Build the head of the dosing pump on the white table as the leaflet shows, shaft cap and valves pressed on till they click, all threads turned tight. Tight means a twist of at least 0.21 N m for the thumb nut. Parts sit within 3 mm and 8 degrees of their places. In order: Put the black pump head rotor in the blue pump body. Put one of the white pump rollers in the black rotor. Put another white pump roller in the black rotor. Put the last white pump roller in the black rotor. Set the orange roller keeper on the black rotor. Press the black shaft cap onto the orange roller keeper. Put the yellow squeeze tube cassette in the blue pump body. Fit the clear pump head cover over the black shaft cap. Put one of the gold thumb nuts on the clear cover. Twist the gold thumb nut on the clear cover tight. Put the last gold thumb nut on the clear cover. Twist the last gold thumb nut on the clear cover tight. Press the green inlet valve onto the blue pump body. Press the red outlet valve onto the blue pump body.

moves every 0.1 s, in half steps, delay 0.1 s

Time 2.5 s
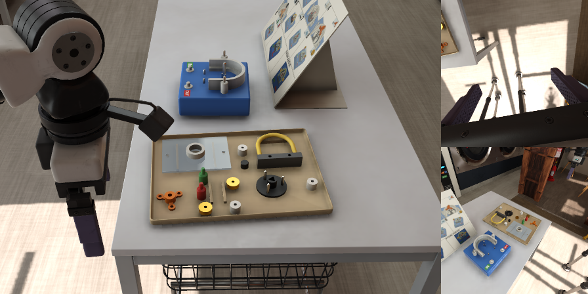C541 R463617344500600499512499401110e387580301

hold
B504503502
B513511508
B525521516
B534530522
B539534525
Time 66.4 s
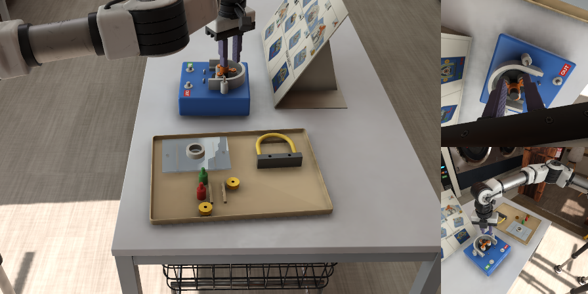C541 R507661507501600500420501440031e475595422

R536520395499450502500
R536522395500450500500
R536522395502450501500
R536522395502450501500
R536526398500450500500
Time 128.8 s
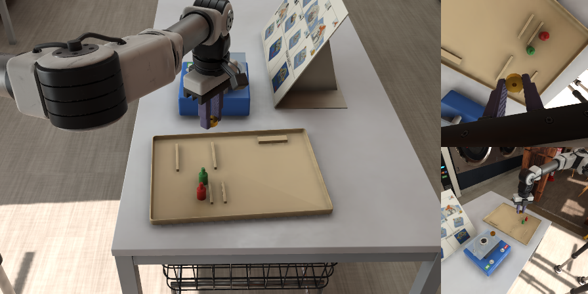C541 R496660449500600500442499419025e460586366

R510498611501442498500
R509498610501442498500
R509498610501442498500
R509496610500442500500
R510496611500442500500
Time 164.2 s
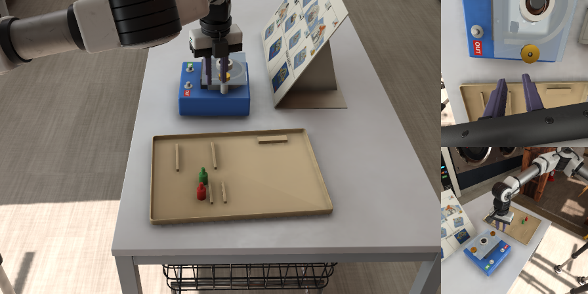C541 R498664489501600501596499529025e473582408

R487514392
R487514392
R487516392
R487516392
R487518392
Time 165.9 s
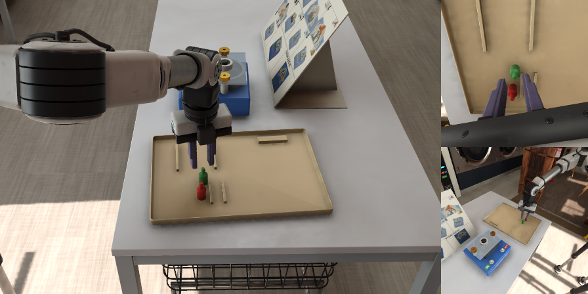C541 R491679435500600500596500529025e455582362

R502532501
R502536501
R500526500
R500512500
R500504500
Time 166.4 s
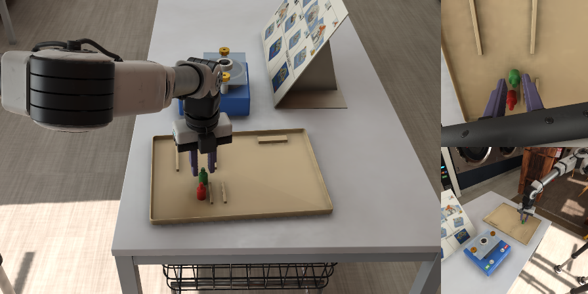C541 R491685435500600500596500529025e457586363

hold
R500500500502500501475
hold
R500500500500500500500
hold
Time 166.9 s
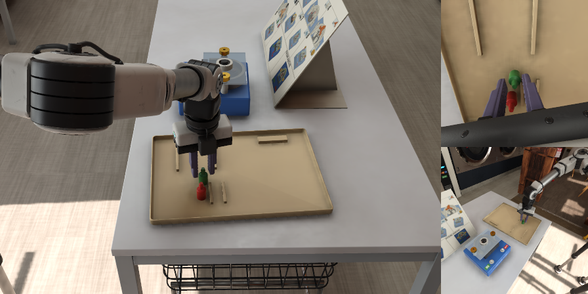C541 R491685435500600500596500529023e457586363

hold
hold
hold
hold
R500478500
R500454500
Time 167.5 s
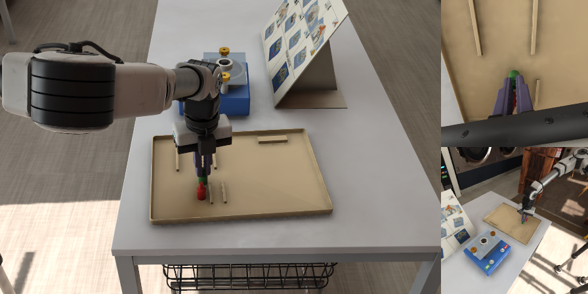C541 R491685435500600500596500529007e457586363

R500424503500498500500
R498404512500496500500
R498400532500494500500e493478502
R494410555499492502500e510494516
R493432579499492502500
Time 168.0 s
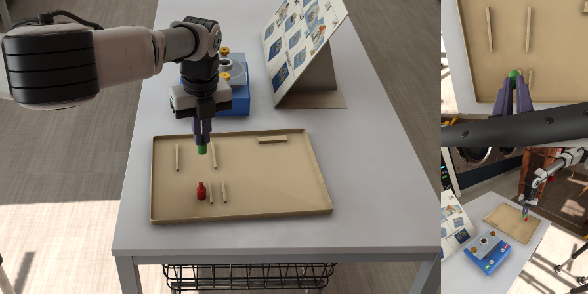C541 R491664440500600500595500532007e454577362

R491452598500492500500
R487474608500490500500
R488488611500490500500
R486494612500492500500
R486496612500492500500
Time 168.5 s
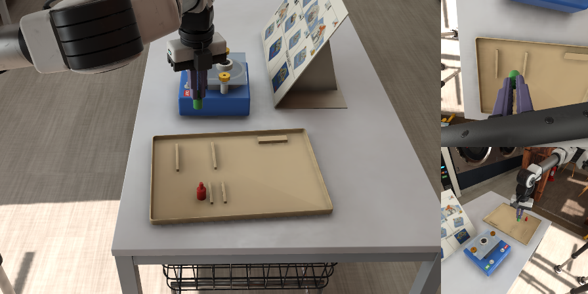C541 R488655466500600499592500540007e463575379

R486498612501492498500
R486498612501492498500
R488498611500492500500
R488498611500490500500e518522599
R486498612501490498500
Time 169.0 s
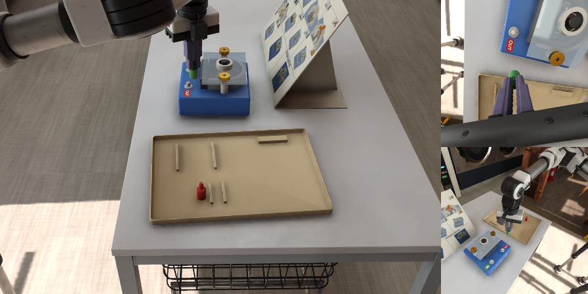C541 R484654495500600499589500546007e471577405

R486496612501492498500
R486498612501492498500
R489504606500492500500
R491528585500490500500
R493550556501490498500
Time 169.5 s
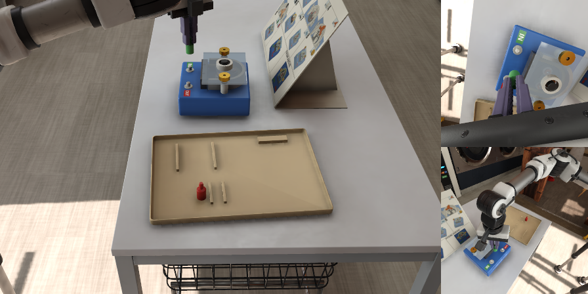C541 R481654523500600499585501553007e471583433

R497552526
R498538509503496500500
R500518500
hold
hold
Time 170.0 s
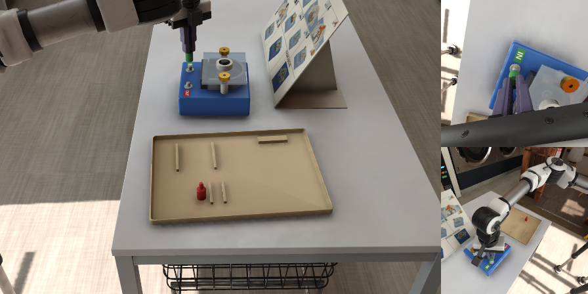C541 R480663529500600500582499557007e471589440

R500500500
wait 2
R500512500
R500524500
R500526500
R500520500
R500516500
